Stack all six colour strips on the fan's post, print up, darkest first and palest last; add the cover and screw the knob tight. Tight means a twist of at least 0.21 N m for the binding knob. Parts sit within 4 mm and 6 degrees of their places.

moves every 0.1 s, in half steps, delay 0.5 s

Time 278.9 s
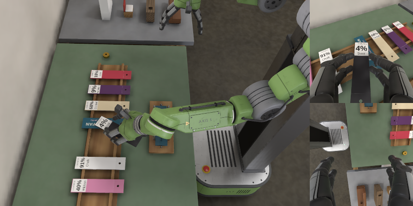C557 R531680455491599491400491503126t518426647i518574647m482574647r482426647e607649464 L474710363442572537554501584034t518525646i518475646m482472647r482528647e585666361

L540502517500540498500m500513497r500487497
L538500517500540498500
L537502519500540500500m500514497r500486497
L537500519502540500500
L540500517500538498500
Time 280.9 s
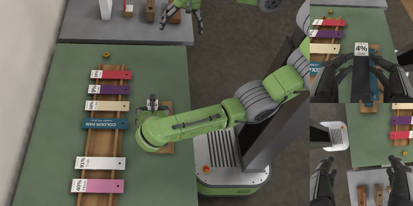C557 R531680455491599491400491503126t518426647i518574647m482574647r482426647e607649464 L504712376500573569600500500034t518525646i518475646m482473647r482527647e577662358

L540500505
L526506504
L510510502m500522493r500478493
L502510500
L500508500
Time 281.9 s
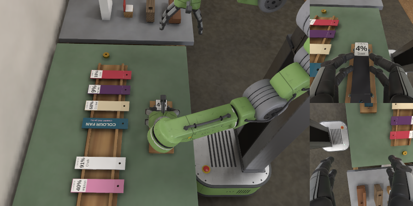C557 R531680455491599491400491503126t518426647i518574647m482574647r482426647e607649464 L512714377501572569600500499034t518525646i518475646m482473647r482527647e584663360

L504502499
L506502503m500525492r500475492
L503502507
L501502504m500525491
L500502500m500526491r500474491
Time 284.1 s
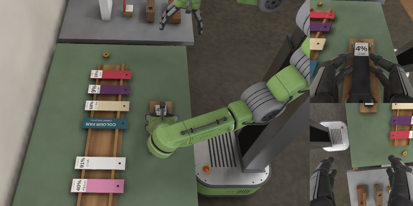C557 R531680455491599491400491503126t518426647i518574647m482574647r482426647e607649464 L512723377501572569600500499034t518525646i518475646m482473647r482527647e584666360

hold
Lm500531488
Lr500468487
hold
Lt500506500i500494500m500525490r500474489
Lt500512500i500488500m500519492r500480491
Lt500516500i500484500m500512494r500487494
Lm500509495r500490495
Lm500507497r500493497
Lm500505498r500495498
L500498500m500502499r500498499
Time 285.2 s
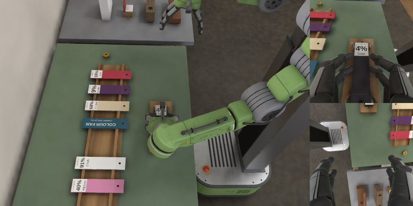C557 R531680455491599491400491503126t518426647i518574647m482574647r482426647e607649464 L512723377501572569600500499040t518528646i518472647m482473646r482527646e584666360

Lm500499500r500501500
Lm500497501r500503500
Lm500495501r500505501
Lm500491502r500507502
Lm500490502r500510502
Lm500490501r500509501
Lm500492501r500508501
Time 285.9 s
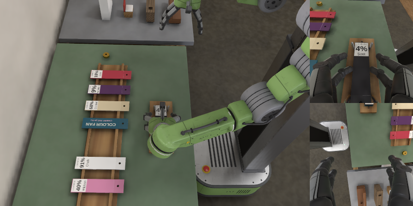C557 R531680455491599491400491503126t518426647i518574647m482574647r482426647e607649464 L512723377501572569600500499068t518542646i518458646m482471644r482529644e584666360

Lm500493500r500506500
hold
L502488500m500496500r500503500
L502464500m500501500e504496503
L497444506500496500500r500499500e508492503
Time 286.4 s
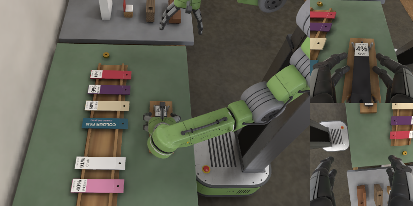C557 R531680455491599491400491503126t518426647i518574647m482574647r482426647e607649464 L512723377501572569600500499068t518542646i518458646m482462646r482539646e584666360

Re498506500 L486440512500486500500m500503500e509490506
L474454520500476500500r500498500e513494508
L465478528500468500500e517502509
L460494532500464500500
L458498533502462500500
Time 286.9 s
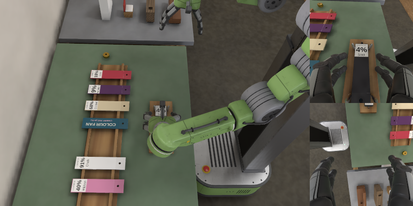C557 R531680455491599491400491503126t518426647i518574647m482574647r482426647e607649464 L512720377501572569600500499068t518542646i518458646m482455647r482544647e584665360

L458498531502460502500
L458500531500460502500
L458500533500460502500
L458500533500460502500
L458500533500460502500
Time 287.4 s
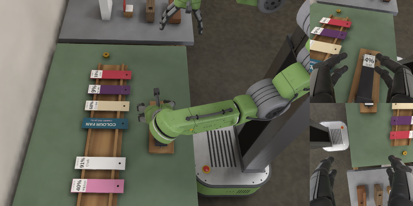C557 R531680455491599491400491503126t518426647i518574647m482574647r482426647e606650464 L504711383484573567597499524068t518542646i518458646m482458647r482542647e588665362

L458498533500460502500
L458500533500460502500
L456500533500460502500
L456500533502460502500
L456500533502460502500
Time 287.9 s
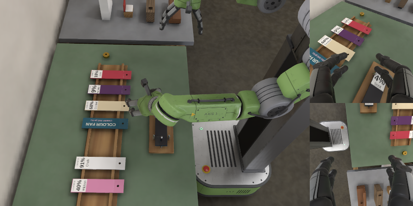C557 R531680455491599491400491503126t518426647i518574647m482574647r482426647e606650464 L492711392462573557583499556068t518542646i518458646m482458647r482542647e592666364

L458504533500460502500
L455504535500460502500
L455506535500460502500
L455508535500460502500
L457512535498460502500
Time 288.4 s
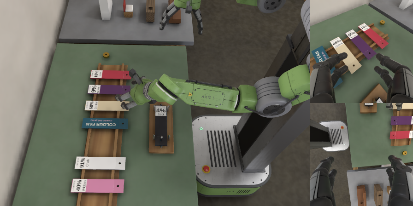C557 R531680455491599491400491503126t518426647i518574647m482574647r482426647e606650464 L481711399446572543562499578068t518542646i518458646m482458647r482542647e592667365

L455512535498460502500
L460508532500464502500
L469506525500472502500
L481504515500482502500
L493500507500492500500
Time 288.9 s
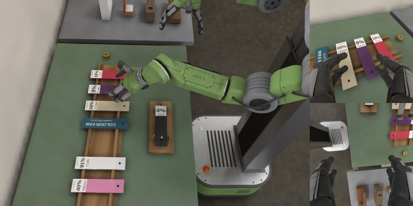C557 R531680455491599491400491503126t518426647i518574647m482574647r482426647e607650464 L469713408434572522531499595068t518542646i518458646m482458647r482542647e584666370

hold
L502498498500500500500
hold
L500506498t500495500i500505500m500505500r500495500
L494516497500498500500
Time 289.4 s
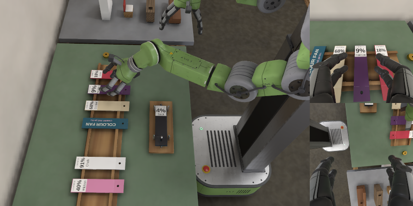C557 R531680455491599491400491503126t518426647i518574647m482574647r482426647e607650464 L460715415430571503504500600068t518542646i518458646m482458647r482542647e573664378

L492524497500496500500m500505500r500495500
L494528497t500492499i500512498m500512498r500488498
L498528498500498500500t500499500i500501500m500501500r500499500
L502524498
L502516500
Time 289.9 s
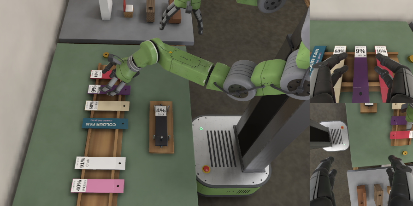C557 R531680455491599491400491503126t518426647i518574647m482574647r482426647e607650464 L460716415430571502503500600066t518541646i518459646m482459647r482541647e572664378

L502508498
hold
L502500498
hold
Lt500495500i500506500m500506500r500494500
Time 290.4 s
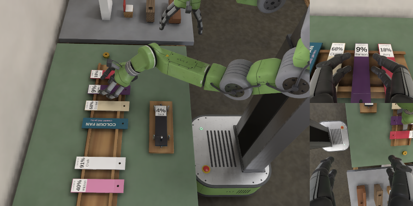C557 R531680455491599491400491503126t518426647i518574647m482574647r482426647e607650464 L458722414430572501501500600054t518535646i518466646m482465646r482535646e570664379

L502498500t500489500i500511500m500511500r500489500
Lt500495499i500507499m500507499r500493499
Lt500484496i500524493m500524493r500476493
Lt500497500i500503500m500500501r500499500
Lt500492499i500511498m500515497r500485497
Lt500485494i500521491m500532487r500468487
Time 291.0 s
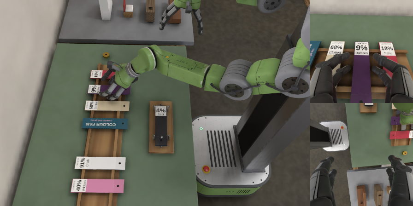C557 R531680455491599491400491503126t518426647i518574647m482574647r482426647e607650464 L458724414430572501501500600047t518531646i518468647m482468647r482532647e570665379

Lt500480491i500529485m500538482r500462483
L502484498t500509503i500487504m500503500r500498500
L502460498r500498501
L510442491500508500500r500497501
L521438481500520500500m500505500r500495500
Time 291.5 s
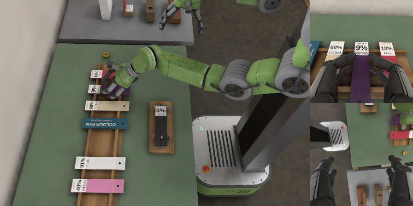C557 R531680455491599491400491503126t518426647i518574647m482574647r482426647e607650464 L458724414430572501501500600013t518516643i518488642m482473646r482527646e570665379

L531450471500530500500i500497501r500494500
L538474466500536500500m500506499r500493499
L541492464500538500500m500507499
L541500464500538500500r500492498
L539500464500538500500m500508498
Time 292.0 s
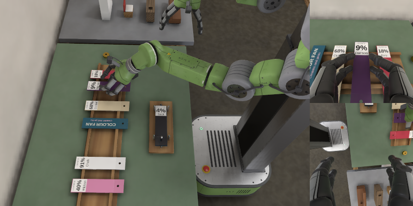C557 R531680455491599490400491503126t518426647i518574647m482574647r482426647e607650464 L459716413430572503505500600032t518525646i518477646m482472647r482529647e571664378

L539500464500538500500r500491497
L538500466500540500500m500509498
L540502466500540500500m500510497r500491497
L540500466502538500500
L540500466500538498500m500511497r500490498
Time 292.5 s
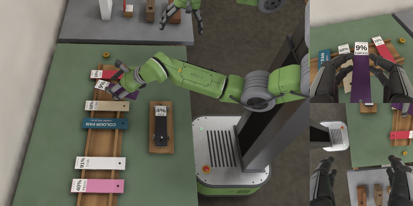C557 R531680455491599491400491503126t518426647i518574647m482574647r482426647e606650464 L470711404436572527539500592035t518525646i518475647m482472648r482528648e585665368

L538502466500540498500
L538502466500540500500m500511497r500488497
L538502466500538500500m500512497
L538500466500538498500r500487497
L538500466500540498500
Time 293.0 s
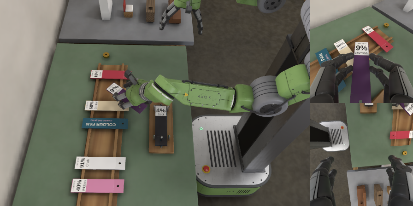C557 R531680455491599491400491503126t518426647i518574647m482574647r482426647e606650464 L479711397447571546565500576035t518525646i518475647m482472647r482528647e589666365

L538502466500540498500m500513497r500486497
L538502466498540498500
L538502466498540498500m500514496r500485496
L538502466498540498500
L538502468500538498500m500515496
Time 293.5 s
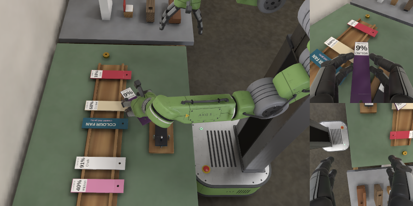C557 R531680455491599491400491503126t518426647i518574647m482574647r482426647e607650464 L489711388465571561587500550035t518525646i518475647m482473647r482528647e588665363

L533502471498534498500r500484496
L526500478498528498500
L519500485498518498500m500516496r500483495
L511500494500510500500
L506500499m500517496r500482495
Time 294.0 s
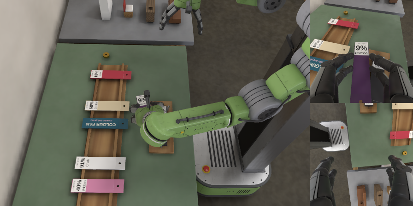C557 R531680455491599491400491503126t518426647i518574647m482574647r482426647e607650464 L499712380488571569599501517035t518525646i518475647m482473647r482528647e581663360

Le496510497
L502498500498500498500m500518495r500482495
L502500500r500481495
hold
Lm500519494
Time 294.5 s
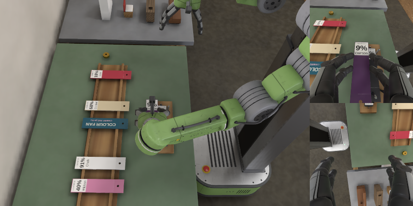C557 R531680455491599491400491503126t518426647i518574647m482574647r482426647e607650464 L504712376500571570600501499035t518525646i518475647m482473647r482527647e577661357

Lr500481494
L512498502m500520494r500480494
L526500502
L538500502m500521494
L544502505r500479494
L534502504500498500500m500521493
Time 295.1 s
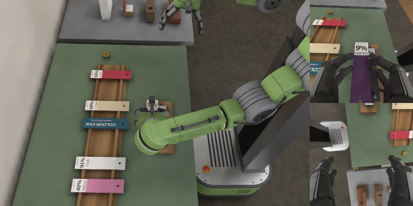C557 R531680455491599491400491503126t518426647i518574647m482574647r482426647e606650464 L504712376501572570600500499035t518525646i518475647m482473647r482527647e576662357

L518508503m500522493r500478493
L504508501
L500510500
L500508500m500523493r500477493
L502506502
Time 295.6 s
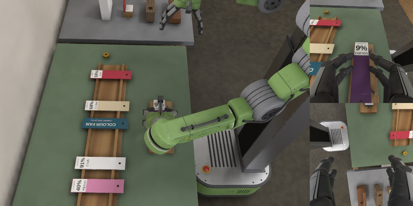C557 R531680455491599491400491503126t518426647i518574647m482574647r482426647e607650464 L511712376500572570600500500035t518525646i518475647m482473647r482527647e582662359

L502502502m500523492
L502502498m500524492r500476492
L503502496
L505502497
Lm500525492
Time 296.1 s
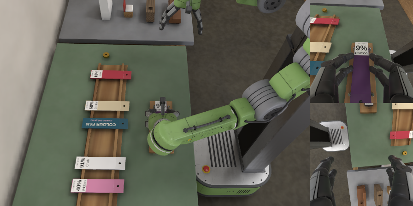C557 R531680455491599491400491503126t518426647i518574647m482574647r482426647e606650464 L512715376500572570600500500035t518525646i518475647m482473647r482527647e584663360

L504500503r500475492
L501502504m500525491
L502504502m500526491r500474491
L500504498
hold
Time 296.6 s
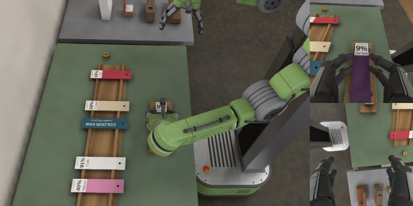C557 R531680455491599491400491503126t518426647i518574647m482574647r482426647e607650464 L513716376500572570600500500035t518525646i518475647m482473647r482527647e584663360

Lm500527491
Lr500473490
Lm500527490
L502506500
L502518500m500528490r500472490
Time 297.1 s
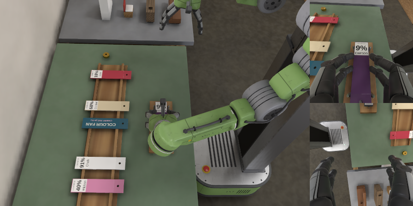C557 R531680455491599491400491503126t518426647i518574647m482574647r482426647e606650464 L512717376500572570600500500035t518525646i518475647m482473647r482527647e584664360

L502526500
L500528500
L502522500r500471489
L502510500500500502500m500529489
hold
Lm500529489
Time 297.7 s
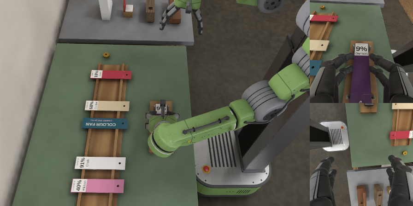C557 R531680455491599491400491503126t518426647i518574647m482574647r482426647e607650464 L512719376500572570600499500035t518525646i518475647m482473647r482527647e584664360

Lr500470489
Lt500506500i500494500m500523491r500477491
Lt500512500i500488500m500517493r500483493
Lt500515500i500484500m500510495r500490495
Lm500507496r500493496
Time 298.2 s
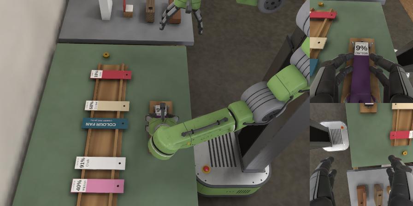C557 R531680455491599491400491503126t518426647i518574647m482574647r482426647e607650464 L512723376500572570600500500035t518525646i518475647m482473647r482527647e584665359

L500500498m500505497r500495497
Lm500503498r500498498
Lm500500499r500500499
Lm500498500r500503500
Lm500495501r500505501
Lm500493502r500507502
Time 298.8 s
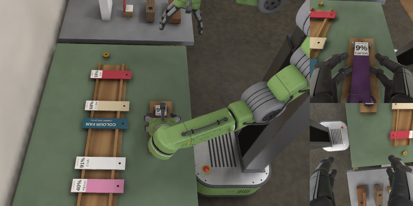C557 R531680455491599491400491503126t518426647i518574647m482574647r482426647e606650464 L512723377500572570600500500066t518541646i518459647m482472645r482528645e584666359

Lm500490502r500509502
Lm500491501r500508501
Lm500492501r500507501
Lm500494501r500506501
L502486500m500495501
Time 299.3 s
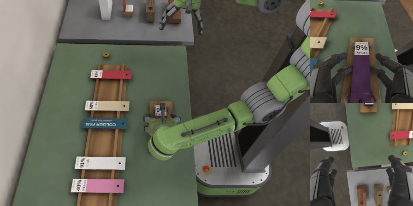C557 R531680455491599491400491503126t518426647i518574647m482574647r482426647e606650464 L512723376500572570600500500067t518541646i518458647m482468645r482532645e584665359

L502462500
Re500498500 L495444507500496500500m500499500r500501500e508492503
L484442520500486500500m500502499r500499499
L474456532502476500500
L464476543502468500500r500499500
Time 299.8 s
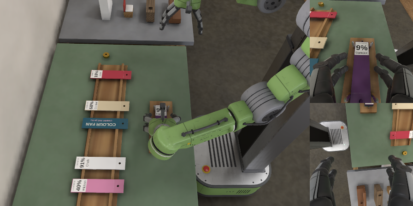C557 R531680455491599491400491503126t518426647i518574647m482574647r482426647e606650464 L512723376500572570600500500067t518542646i518458647m482458647r482542647e584665359

L457492547502462500500
L457500549502460500500
L457500549502460502500
L457500551500460502500
L455498551500460502500
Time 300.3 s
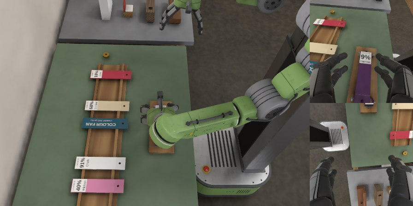C557 R531680455491599491400491503126t518426647i518574647m482574647r482426647e607650464 L507711382489572569599500515068t518542646i518458647m482458646r482542646e587664362

L457500549500460502500
L457500549502460502500
L457500549502460502500
L455500551500460502500
L457500551500460502500
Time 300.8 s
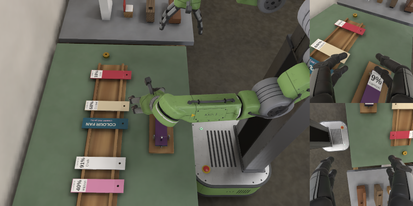C557 R531680455491599491400491503126t518426647i518574647m482574647r482426647e607650464 L496711394469572563589500545068t518542646i518458647m482458646r482542647e592666364

L457500551500460502500
L455502551500460502500
L455504551500460502500
L455506551500460502500
L457508551500460502500
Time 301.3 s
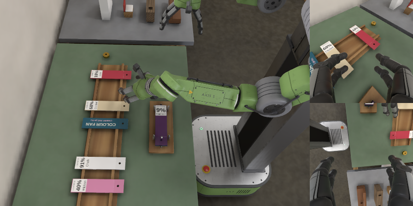C557 R531680455491599491400491503126t518426647i518574647m482574647r482426647e607650464 L483711408448571547566500575068t518542646i518458647m482458646r482542647e592667366

L454508553500460502500
L454510553500460502500
L455510551500460502500
L460510546500464500500
L467506539500470500500
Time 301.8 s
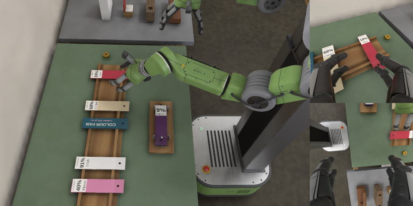C557 R531680455491599491400491503126t518426647i518574647m482574647r482426647e607650464 L472712419435571528539500592068t518542646i518458647m482458646r482542647e585666370

L480504525498480502500
hold
L500500498500498500500
L503496496
hold
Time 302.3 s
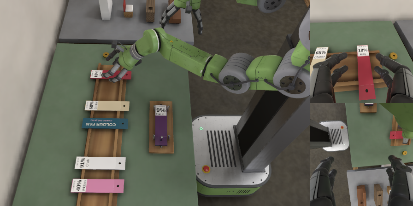C557 R531680455491599491400491503126t518426647i518574647m482574647r482426647e607650464 L459715433429571504505500600068t518542646i518458647m482458646r482542647e567661386

L500504498t500495500i500505500m500505500r500495500
L500516498
L500526498r500495500
L503530496t500493499i500511498m500511499r500489498
L503526496t500499500i500501500m500501500r500499500
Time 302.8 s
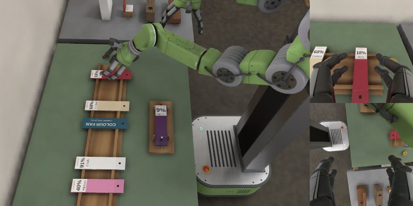C557 R531680455491599491400491503126t518426647i518574647m482574647r482426647e607650464 L458715434429570501501500600068t518542646i518458647m482458646r482542647e565660389

L502524498r500501500
L502518498
hold
hold
hold
